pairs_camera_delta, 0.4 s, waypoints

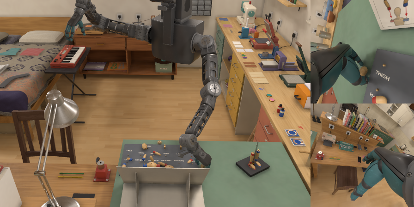R -481 -414 1785, 0 85 52, -52 45 -73, 96, tips 15 -12 123, 21 106 124, 4 106 125, -13 107 122. L 270 356 1652, 9 54 84, -83 -42 36, 24, tips 15 -20 124, 15 -74 126, 6 -44 74, -10 -40 66. Base. Camera 1186, 0 -85 -52

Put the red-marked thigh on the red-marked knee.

R: position x=+0 y=+0 z=+0 thumb thumb_x=+0 thumb_y=+0 thumb_z=+0 | L: position x=-1 y=-1 z=+0 rotation rx=-0.8 ry=-0.1 rz=+0.0 grip=-12 thumb thumb_x=+0 thumb_y=-7 thumb_z=+0 index index_x=+0 index_y=+11 index_z=+0 middle middle_x=+0 middle_y=+0 middle_z=-1 ring ring_x=+0 ring_y=+0 ring_z=+0 | base forward=+1 left=+0 turn_left=+0.0
